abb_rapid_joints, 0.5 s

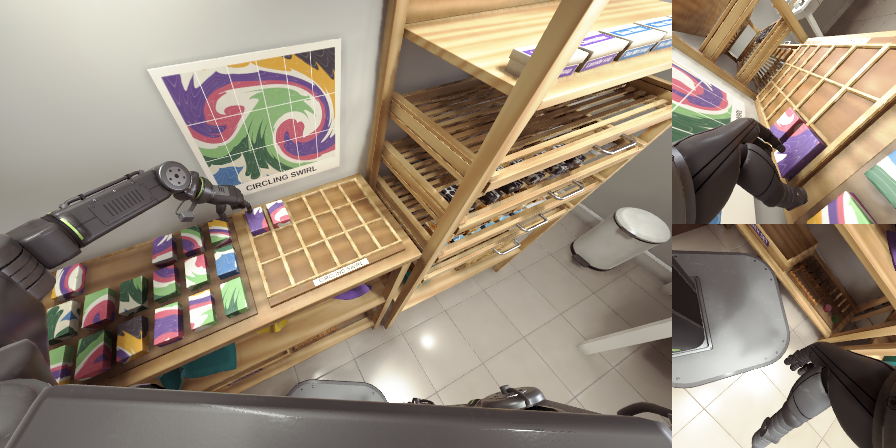R joints 11 20 -108 44 10 -22 63, 82 -216 512, -49 -34 -80, 66 46 -60, 81, tips 13 -10 103, 18 89 104, 3 90 105, -11 90 102, -24 88 86. L joints 58 58 -74 78 105 -48 -59, 556 303 937, 7 4 -100, -46 89 0, 35, tips 12 -7 105, 12 -71 106, 5 -37 54, -8 -36 47, -18 -34 44. Torso joints 827. Base. Camera 127 4 1489, 60 3 -80, 5 -100 0
T_ROB_R: MoveAbsJ [10.6,20.3,-108.3,43.8,10.1,-21.6,62.9], vmax, fine, tool0;
T_ROB_R: g_MoveTo 80.6;
T_ROB_R: Set_thumb [12.6,-10.4,103.3];
T_ROB_R: Set_index [17.7,89.1,104.2];
T_ROB_R: Set_middle [3.3,89.7,105.3];
T_ROB_R: Set_ring [-10.5,90.0,102.2];
T_ROB_R: Set_little [-23.7,87.9,85.7];
T_ROB_L: MoveAbsJ [58.0,57.6,-73.6,77.8,104.7,-48.4,-59.0], vmax, fine, tool0;
T_ROB_L: g_MoveTo 34.7;
T_ROB_L: Set_thumb [12.1,-6.6,104.6];
T_ROB_L: Set_index [11.5,-70.7,105.6];
T_ROB_L: Set_middle [5.2,-37.1,53.7];
T_ROB_L: Set_ring [-8.1,-35.8,46.9];
T_ROB_L: Set_little [-18.3,-34.4,43.7];
Set_torso [827.2];
Set_base [0.0,0.0,0.0];

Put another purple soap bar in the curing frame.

T_ROB_R: MoveAbsJ [10.7,20.3,-108.4,43.6,10.3,-21.5,62.8], vmax, fine, tool0;
T_ROB_R: Set_thumb [12.5,-10.3,103.3];
T_ROB_R: Set_index [17.8,89.0,104.3];
T_ROB_R: Set_ring [-10.6,89.9,102.2];
T_ROB_R: Set_little [-23.7,87.8,85.8];
T_ROB_L: MoveAbsJ [47.9,73.2,-66.1,72.6,122.6,-55.0,-87.0], vmax, fine, tool0;
T_ROB_L: g_MoveTo 34.1;
T_ROB_L: Set_thumb [12.1,-7.2,104.6];
T_ROB_L: Set_index [12.5,-71.6,105.6];
T_ROB_L: Set_middle [5.2,-36.2,62.3];
T_ROB_L: Set_ring [-8.1,-34.3,54.4];
T_ROB_L: Set_little [-17.4,-32.8,49.3];
Set_base [0.0,-0.1,0.0];
